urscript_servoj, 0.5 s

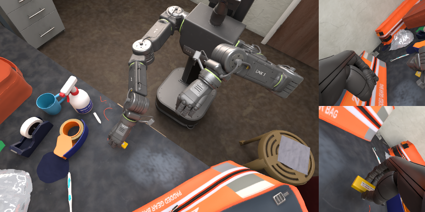R joints 91 1 -74 40 46 -64 35, 755 -34 63, 21 -11 -97, 98 9 20, 18, tips 11 16 105, 20 46 106, 3 47 105, -10 48 102, -23 42 91. L joints 126 32 -88 79 81 -71 42, 613 109 322, 34 -7 -94, -92 17 -35, 0, tips 18 -37 68, 15 -37 103, 5 -37 63, -9 -34 56, -19 -32 51. Torso joints 446. Camera 862 158 819, -41 -19 -89, -56 82 9
servoj([1.5917, 0.0251, -1.2991, 0.6991, 0.8013, -1.1117, 0.6136]) # right
rq_move(198) # right
set_thumb([0.011, 0.016, 0.105]) # right
set_index([0.020, 0.046, 0.106]) # right
set_middle([0.003, 0.047, 0.105]) # right
set_ring([-0.010, 0.048, 0.102]) # right
set_little([-0.023, 0.042, 0.091]) # right
servoj([2.2073, 0.5505, -1.5438, 1.3857, 1.4077, -1.2396, 0.7302]) # left
rq_move(255) # left
set_thumb([0.018, -0.037, 0.068]) # left
set_index([0.015, -0.037, 0.103]) # left
set_middle([0.005, -0.037, 0.063]) # left
set_ring([-0.009, -0.034, 0.056]) # left
set_little([-0.019, -0.032, 0.051]) # left
set_torso([0.446])

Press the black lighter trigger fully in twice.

servoj([1.5147, 0.0071, -1.1266, 0.4905, 0.9849, -1.0244, 0.5349]) # right
rq_move(245) # right
set_thumb([0.015, 0.050, 0.094]) # right
set_index([0.016, 0.029, 0.098]) # right
set_middle([0.004, 0.039, 0.101]) # right
set_ring([-0.009, 0.043, 0.101]) # right
set_little([-0.023, 0.041, 0.091]) # right
servoj([2.2070, 0.5502, -1.5436, 1.3868, 1.4064, -1.2405, 0.7315]) # left
set_thumb([0.018, -0.037, 0.067]) # left
set_index([0.015, -0.038, 0.104]) # left
set_middle([0.005, -0.036, 0.063]) # left
